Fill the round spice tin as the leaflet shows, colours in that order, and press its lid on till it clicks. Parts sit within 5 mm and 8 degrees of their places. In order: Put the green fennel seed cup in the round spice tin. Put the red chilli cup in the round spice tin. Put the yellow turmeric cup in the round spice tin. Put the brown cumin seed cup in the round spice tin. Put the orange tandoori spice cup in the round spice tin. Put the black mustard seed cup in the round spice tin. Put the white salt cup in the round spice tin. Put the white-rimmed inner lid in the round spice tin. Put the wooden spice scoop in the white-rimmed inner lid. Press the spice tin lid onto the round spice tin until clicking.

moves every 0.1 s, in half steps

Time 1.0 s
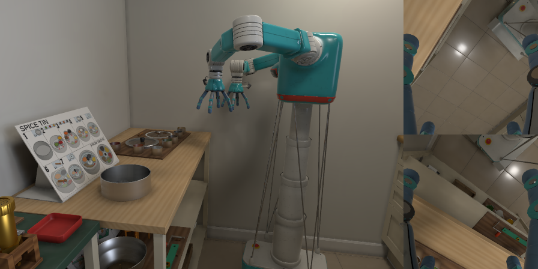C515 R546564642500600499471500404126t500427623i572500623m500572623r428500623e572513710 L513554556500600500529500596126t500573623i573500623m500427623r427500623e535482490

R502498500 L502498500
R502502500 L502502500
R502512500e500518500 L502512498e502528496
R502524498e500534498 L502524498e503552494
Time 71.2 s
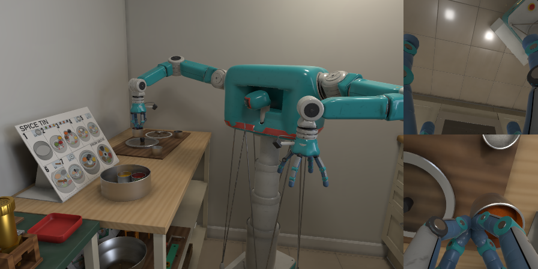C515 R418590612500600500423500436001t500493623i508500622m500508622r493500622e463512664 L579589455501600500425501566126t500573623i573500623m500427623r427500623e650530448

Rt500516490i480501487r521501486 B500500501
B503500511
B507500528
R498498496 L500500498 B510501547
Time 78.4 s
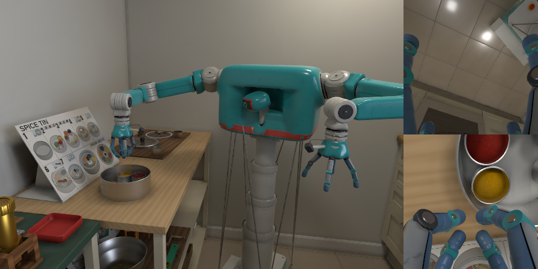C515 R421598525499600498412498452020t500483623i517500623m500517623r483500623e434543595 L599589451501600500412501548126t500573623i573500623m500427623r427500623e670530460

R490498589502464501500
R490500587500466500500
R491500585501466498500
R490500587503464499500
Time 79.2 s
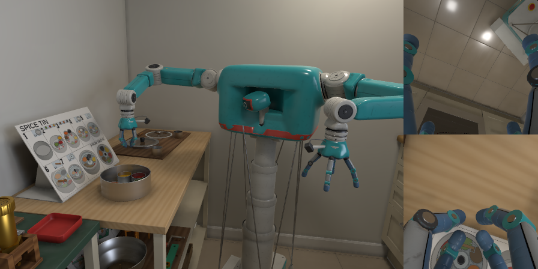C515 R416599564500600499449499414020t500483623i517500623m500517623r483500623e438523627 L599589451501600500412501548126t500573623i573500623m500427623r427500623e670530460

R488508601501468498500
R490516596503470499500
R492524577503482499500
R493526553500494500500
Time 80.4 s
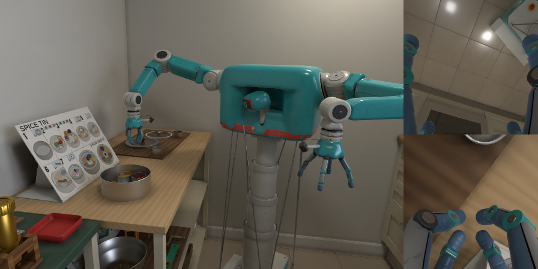C515 R416605592501600500461501408020t500483623i517500623m500517623r483500623e448506640 L596589452501600500414500552126t500573623i573500623m500427623r427500623e667530459

R502496509 B476499444
L500498502 B473498433
R502498502500502500500 B471497422
B469497413
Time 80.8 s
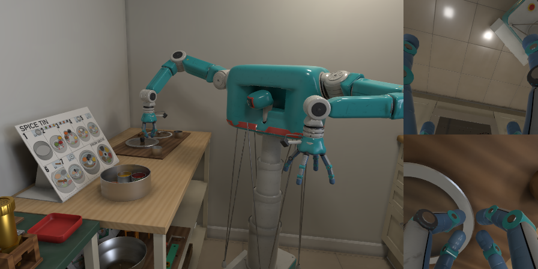C515 R431605630501600500446500416020t500483623i517500623m500517623r483500623e467506667 L584589461501600500424501565126t500573623i573500623m500427623r427500623e657530455

L498496500 B469496408
R502496502 L500496502 B471495406
B474493409
B479493417
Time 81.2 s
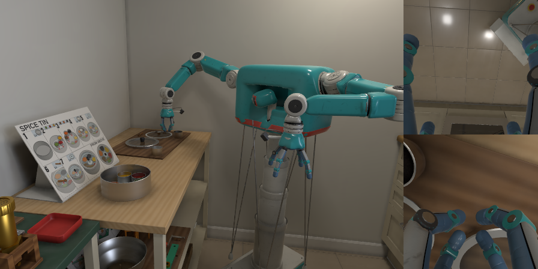C515 R451604664500600500432500427020t500483623i517500623m500517623r483500623e494505694 L572589471501600500437501578126t500573623i573500623m500427623r427500623e642530452

B484492429
R498498496 B490491446
L502500498
R497498496
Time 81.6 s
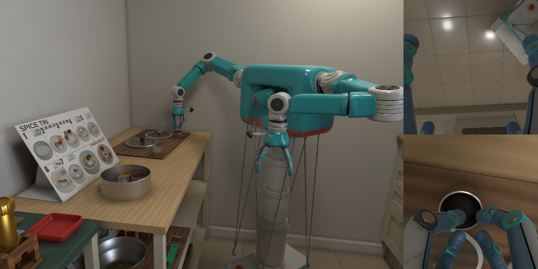C515 R463604681500600500424500435020t500483623i517500623m500517623r483500623e511506709 L562589476501600500446501584126t500573623i573500623m500427623r427500623e628530450

R497498496500498500500
R501496496 L506496499
hold
L502496502
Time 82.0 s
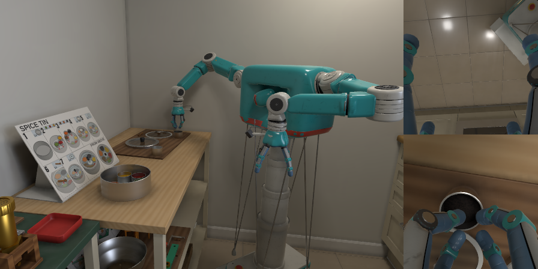C515 R463604681500600500424500435020t500483623i517500623m500517623r483500623e512506709 L562589475501600500446501584126t500573623i573500623m500427623r427500623e628530449

hold
hold
hold
R502498500 B500500500
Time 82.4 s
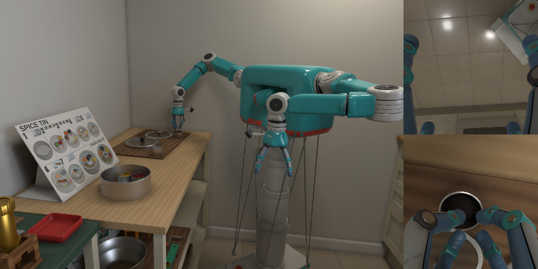C515 R463604681500600500424500435020t500483623i517500623m500517623r483500623e512506709 L562589475501600500446501584126t500573623i573500623m500427623r427500623e628530449

R500506490
R498518480500498500500
R499528484
R499530496t500504500i497500500m500496500r504500500
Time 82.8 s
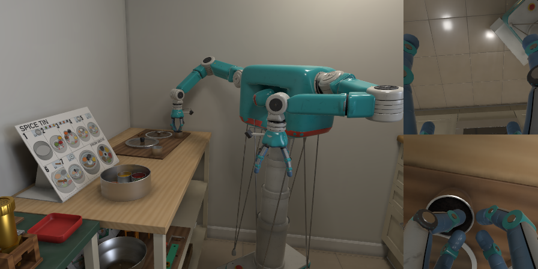C515 R462609678501600500425500434020t500483623i517500623m500517623r483500623e511512710 L561589475501600500446501584126t500573623i573500623m500427623r427500623e628530449

R502526502i496500500m500495500r505500500
R502520500t500505500m500495500r505500500
R500510500t500505500i496500500m500494500r505500500
Rt500505500i496500500m500494500r505500500
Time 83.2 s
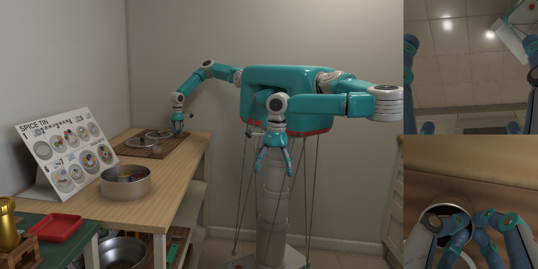C515 R462613678501600500425500434009t500489623i513500623m500512624r488500623e511517711 L561589475501600500446501584126t500573623i573500623m500427623r427500623e628530449

Rt500505500i496500500m500494500r505500500
Rt500505500i495500500m500499499r506500500
Rt500505500i499500500r506500499
Rt500501499i498500499m500496498r505500498
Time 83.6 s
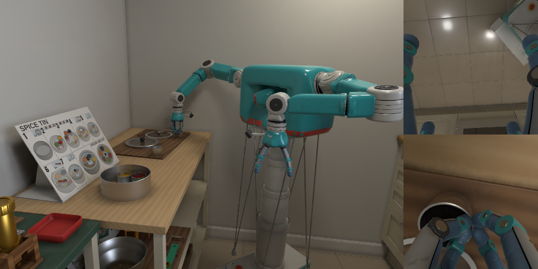C515 R462613678501600500425500434005t500493624i511500624m500511624r491500625e511517711 L561589475501600500446501584126t500573623i573500623m500427623r427500623e628530449

Rt500506495i490500494m500486493r511500493
Rt500512492i481500489m500478488r519500488
Rt500516490i477500485m500475484r523500484
Ri479500486
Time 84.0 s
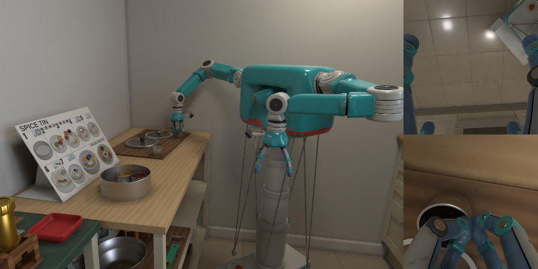C515 R462613678501600500425500434001t500494623i508500622m500508623r493500623e511517711 L561589475501600500446501584126t500573623i573500623m500427623r427500623e628530449

Ri480500487
Rr521500485
R502494500
R502476500
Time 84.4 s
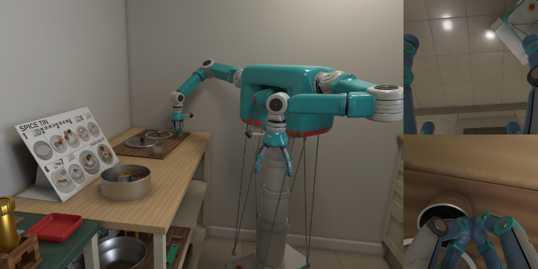C515 R462612678501600500425500434001t500494623i508500622m500508623r493500623e511517711 L561589475501600500446501584126t500573623i573500623m500427623r427500623e628530449

R500452500
R500424502
R502408502
R502412500
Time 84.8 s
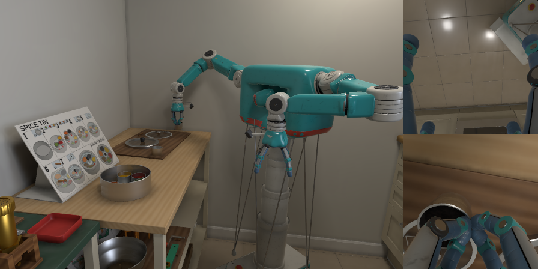C515 R462596678500600500425500434001t500494623i508500622m500508623r493500623e513502708 L561589475501600500446501584126t500573623i573500623m500427623r427500623e628530449

R502432500
R500462500
R500486500
hold
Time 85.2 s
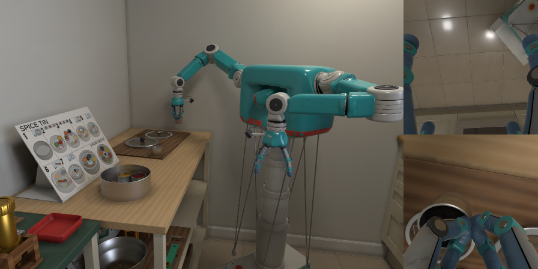C515 R462590678500600500425500434001t500494623i508500622m500508623r493500623e514494705 L561589475501600500446501584126t500573623i573500623m500427623r427500623e628530449

hold
B500500501
B503500508
B508500521
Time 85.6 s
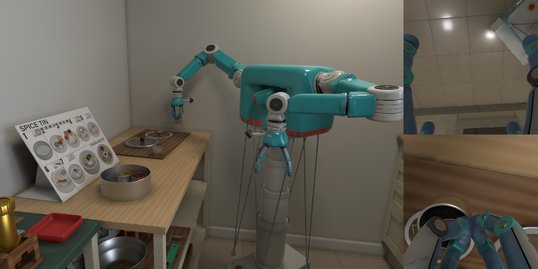C515 R461590676500600500425500433001t500494623i508500622m500508623r493500623e514494705 L562588475501600500446501584126t500573623i573500623m500427623r427500623e628530449

B513501538
R497498496 L502500498 B517501554
B521502565
B525504572
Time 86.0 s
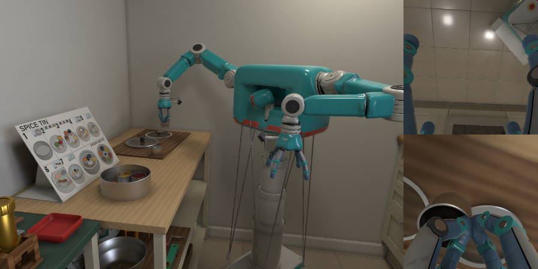C515 R443590650500600499436500423001t500494623i508500622m500508623r493500623e494494690 L573589467501600500434501575126t500573623i573500623m500427623r427500623e640530450

R500496498 B528506576
L500500496 B528506574
B527508566
B525510551
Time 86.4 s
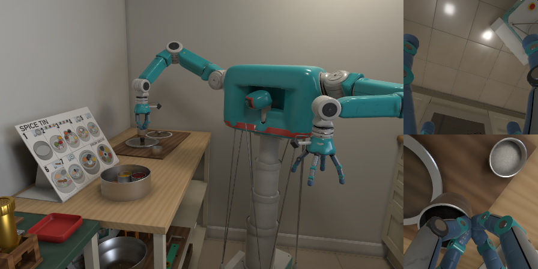C515 R422590603501600500458500409001t500494623i508500622m500508623r493500623e461494654 L594589458501600500417501556126t500573623i573500623m500427623r427500623e664529460

R502498502 B522512535
B517513524
R501498502t500515490i481499487m499477485r521499485 B511515511
R502496507 L499496504 B505516497
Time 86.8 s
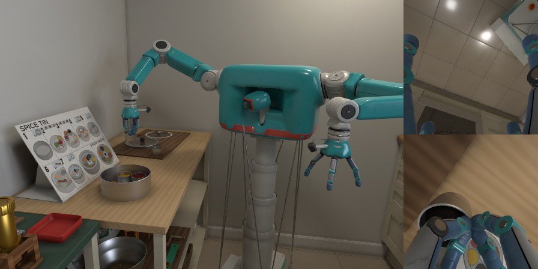C515 R415590580501600500468500405001t500494623i508500622m500508623r493500623e447494631 L602589453501600500412500547126t500573623i573500623m500427623r427500623e673530465

Ri481499487m499477485r521499485
Rm499477485r521499486
Rm499477485r521499486
Rm499477485r521499486
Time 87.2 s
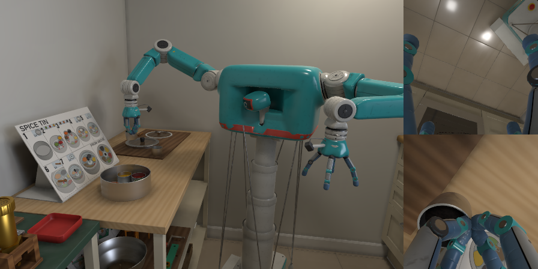C515 R415590583501600500466500406001t500494623i508500622m500508623r493500623e448493632 L600589453501600500412501548126t500573623i573500623m500427623r427500623e671530462

R500498500i481499488m499477485r521499486
Ri481499487m498477484r521499485
Ri481499487m498477484r521499485
Ri481499488m498477485r521499486
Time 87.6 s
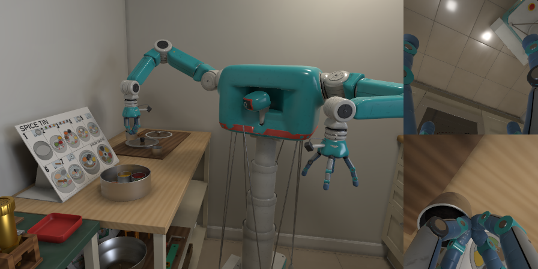C515 R415590583501600500466500406001t500494623i508500622m500508623r493500623e448494632 L600589453501600500412501548126t500573623i573500623m500427623r427500623e670530462

Ri481499488m498477485r521499486 L500498500
Rt499515490i481499488m498477485r521499486
R501498490500496500500i481499487m498477484r521499485 B500500500
R504498470500492500500i481499487m498477484r521499485
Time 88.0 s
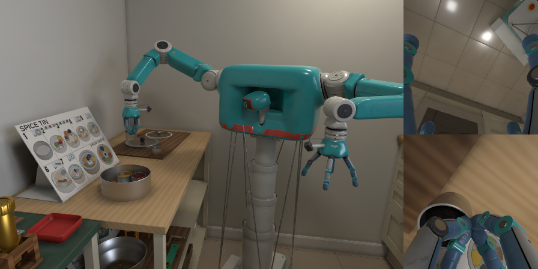C515 R415590582501600500467500406001t500494623i508500622m500508623r493500623e447495632 L599589452501600500413500549126t500573623i573500623m500427623r427500623e670530461

R504498442500484500500i481499487m498477484r521499485
R507498420500474500500t499515490i481499488m498477485r520499486 L503496503
R507496408499466502500t499515490i481499488m498477485r520499486
R504498403499464502500t499515490i481499488m498477485r520499486 L502498501
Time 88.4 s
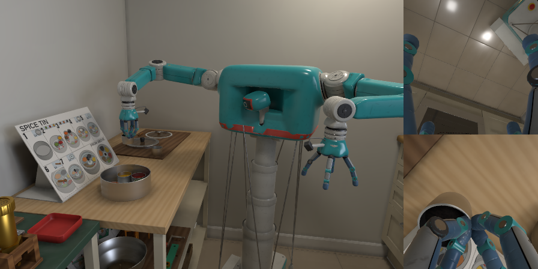C515 R417590564500600500487500401001t500494623i508500622m500508623r493500623e440517632 L599588453501600500413501549126t500573623i573500623m500427623r427500623e670529461

R506498403500464500500t499515490i481499488m498477485r520499486 L501500498
R508498408500464500500i481499487m498477484r520498485
R509498415500464500500i481499487m498477484r520498485
R508498416500464500500t499515490i481499488m498477485r520498486
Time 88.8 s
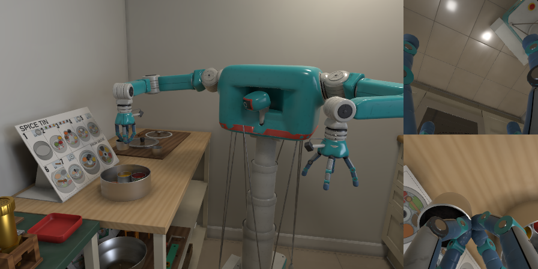C515 R418590544501600500515500401001t500494623i508500622m500508623r493500623e435535617 L600589453501600500412501548126t500573623i573500623m500427623r427500623e670529462

R508498416499464502500i481499487m498477484r520498486
R506498416499464502500i481499487m498477484r520498486
R507498414500464500500t499515489i481499487m498477484r520498486
R508496410500464500500t499515489i481498487m498477484r520498486 L499498502
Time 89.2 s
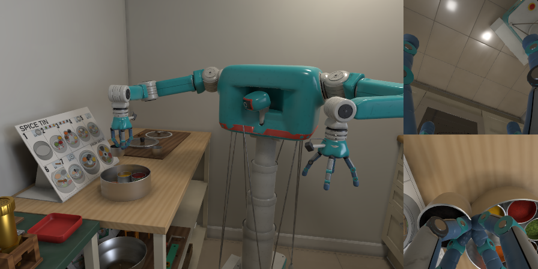C515 R420590525501600501541500409001t500494622i508500622m500508623r493500623e434541598 L600589453501600500412501548126t500573623i573500623m500427623r427500623e671529462

R508500406499466502500i481498487m498477484r520498486 L497498501
R508508404499468502500t499515490i481498487m498477484r520498486
R508516412498474499500t499515490i481498487m498477484r520498486
R505520432498486499500t499515490i481498487m497477484r520498486
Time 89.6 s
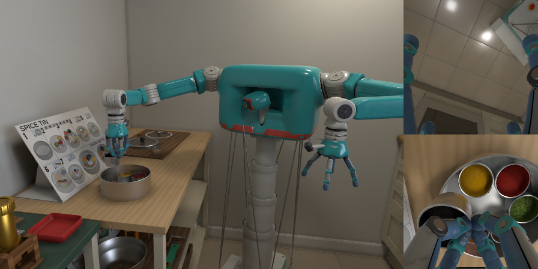C515 R421593505501600501560500420001t500494622i508500622m500508623r493500623e438543577 L600589453501600500412501548126t500573623i573500623m500427623r427500623e670530462

R503516459t499515490i481498487m497477484r520498486
R503506484t499515490i481498487m497477484r520498486 L501496503
R503500499499500502500t499515490i481498487m497477484r520498486
Rt499515490i481498487m497477484r520498486
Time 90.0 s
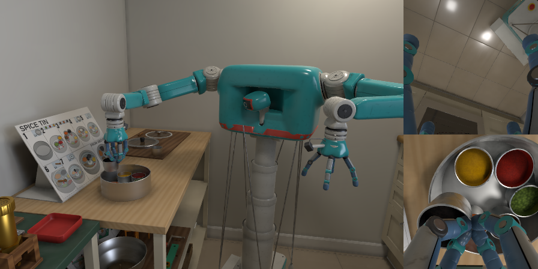C515 R421595501500600501561500420001t500494622i508500622m500508623r493500623e441544571 L600589453501600500412501548126t500573623i573500623m500427623r427500623e670530462

Rt499515490i481498487m497477484r520498486
R499496502t499515490i481498487m497477484r520498486
R499498502t499515490i481498487m497477484r520498486
R503508499499500504500t499515490i481498487m497477484r520498486
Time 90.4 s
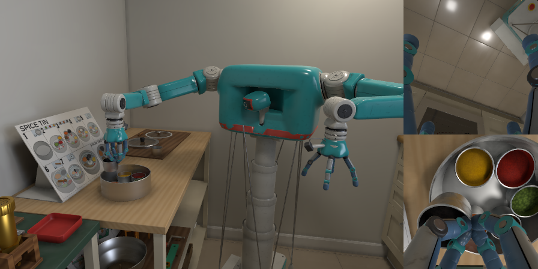C515 R421596501500600500560500420001t500494622i508500622m500508623r493500623e441544571 L600589453501600500412501548126t500573623i573500623m500427623r427500623e670530462

R505520497496500505500t499515490i481498487m497477484r520498486
R503528497496500505500t499515490i481498487m497477484r520498486
R499530502t499515490i481498487m497477484r520498486
R499530502t499515490i481498487m497477484r520498486
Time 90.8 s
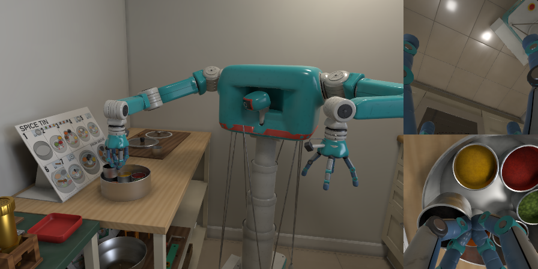C515 R421602501497600499560501420001t500494622i508500622m500508623r493500623e441547572 L600589453501600500412501548126t500573623i573500623m500427623r427500623e670530462

R499528502t499515490i481498487m497477484r520498486
R499528502t499515490i481498487m497477484r520498486
R499530502t499515490i481498487m497477484r520498486
R499530502t499515490i481498487m497477484r520498486
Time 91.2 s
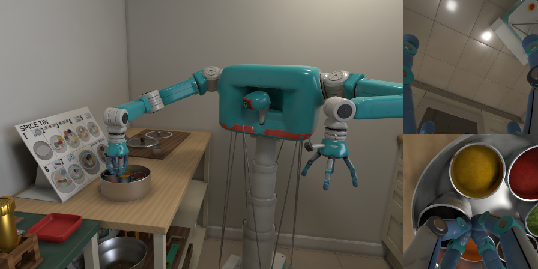C515 R421609501497600499560501420001t500494622i508500622m500508623r493500623e443550571 L600589453501600500412501548126t500573623i573500623m500427623r427500623e670530462

R501528503t499515490i481498487m497477484r520498486
R502522501t499515490i481498487m497477484r520498486
R499516502t499515490i481498488m497477484r520498487
R499508502t499515490i481498488m497477484r520498487
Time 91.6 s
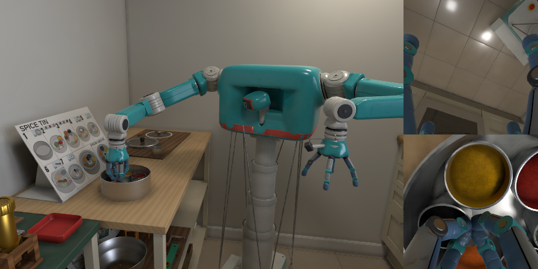C515 R421615501497600499560501420001t500494622i508500622m500508623r493500623e444553571 L600589453501600500412501548126t500573623i573500623m500427623r427500623e670530462

Rt499515490i481498488m497477484r520498487
Rt499515490i481498487m497477484r520498486
Rt499515490i481498487m497477484r520498486
Rt499512493i486498491m498482489r515498490
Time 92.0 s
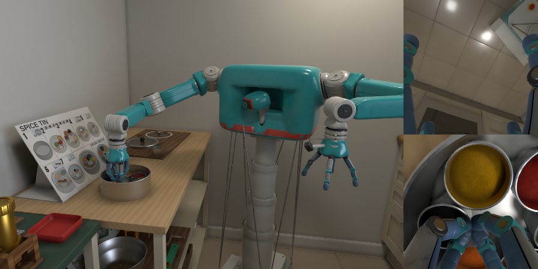C515 R421615501497600499560501420001t500494622i508500622m500508623r493500623e444553571 L600589453501600500412501548126t500573623i573500623m500427623r427500623e670530462

Rt500504498i495499497m499494497r505499497
R502496501t500499500i501500500m500501500r499500500
Rt500498500i502500500m500502500r498500500
Rt500497500i503500500m500503500r497500500
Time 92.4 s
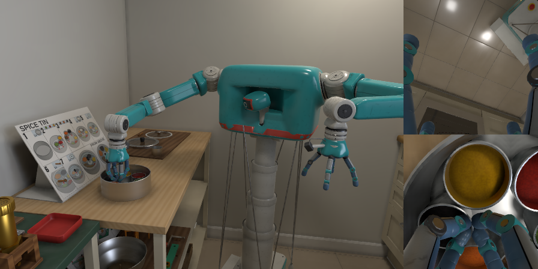C515 R421614501497600499560501420005t500491623i510500623m500510624r491500623e444553571 L600589453501600500412501548126t500573623i573500623m500427623r427500623e670530462

Rt500497500i503500500m500503500r497500500
Rt500497500r497500500
hold
R499492502i499500500
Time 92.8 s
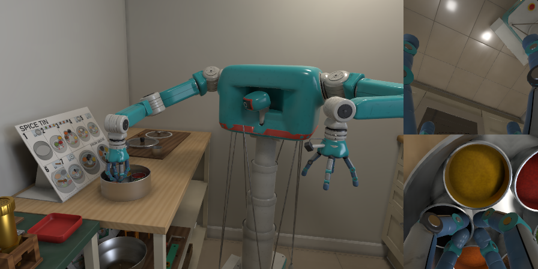C515 R421614501497600499560501420011t500488623i513500623m500513624r488500623e444553571 L600589453501600500412501548126t500573623i573500623m500427623r427500623e670530462

R499472502i499500500m500501500r498500500e492482504
R501448503t500496500i503500500m500504499r495500500
R504430514t500487500i512500500m500512499r487500500
R510424528t500479501i521500501m500520500r480500500
